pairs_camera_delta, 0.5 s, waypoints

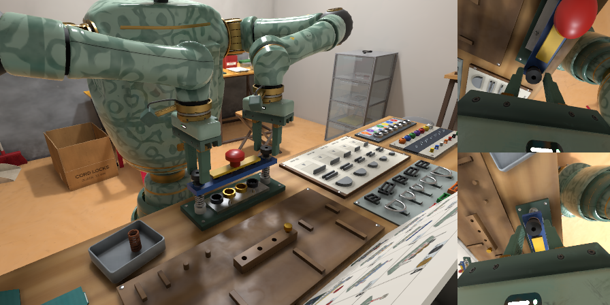R -63 41 593, 2 91 42, -60 -33 73, 39. L 92 -12 698, 3 91 42, -79 -24 56, 40. Base. Camera 1199, -2 -90 -43

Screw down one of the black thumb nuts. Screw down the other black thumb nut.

R: position x=+0 y=+0 z=+0 rotation rx=-0.9 ry=-55.5 rz=-26.1 | L: position x=+1 y=+0 z=+0 rotation rx=-1.5 ry=-57.0 rz=-26.8 | base forward=+0 left=+0 turn_left=+0.0
